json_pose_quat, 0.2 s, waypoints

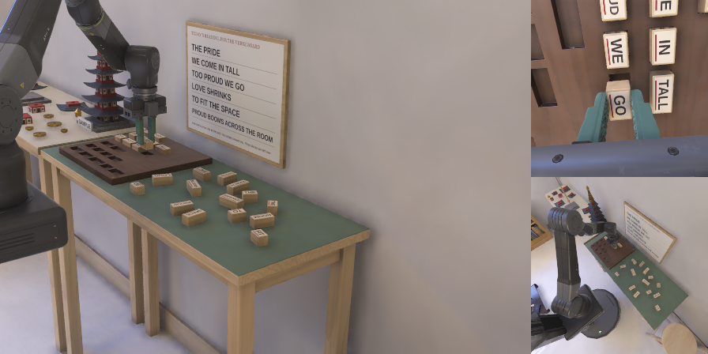R 565 260 800, 0 0 -100, 100 1 0, 23. Base. Camera -294 -1294 1324, 60 72 -34, 77 -63 3
{"arm": {"position": [0.565, 0.260, 0.800], "rotation": [0.001, -0.703, -0.711, 0.001], "gripper": 0.023}, "base": [0.000, 0.000, 0.000]}

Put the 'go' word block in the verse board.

{"arm": {"position": [0.566, 0.261, 0.795], "rotation": [-0.003, -0.707, -0.708, 0.000], "gripper": 0.010}}
